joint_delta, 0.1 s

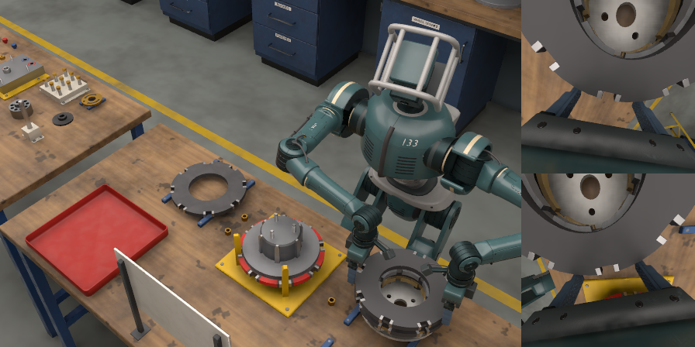R joints 95 -4 -97 81 -84 86 165, 405 101 118, 0 -3 -100, 99 17 0, 91. L joints 110 82 -113 121 -91 87 139, 357 370 118, 0 3 -100, -98 -18 0, 91. Torso joints 358. Base. Camera 1380 627 1490, -54 -50 -68, -65 76 -3

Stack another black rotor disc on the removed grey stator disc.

R499501504507498485514499 L498500501503512491491499
